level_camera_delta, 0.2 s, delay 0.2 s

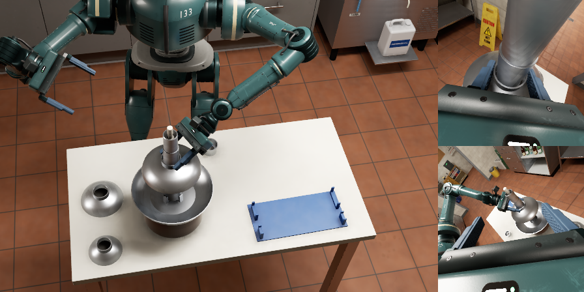R -321 1179 1065, 87 42 -25, -41 38 -83, 110. L -85 1419 1025, -70 50 -52, -60 0 80, 58. Base. Camera 2470, 3 80 60, 100 -4 0

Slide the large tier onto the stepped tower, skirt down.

R500500500 L500506500500500500490 B500500500
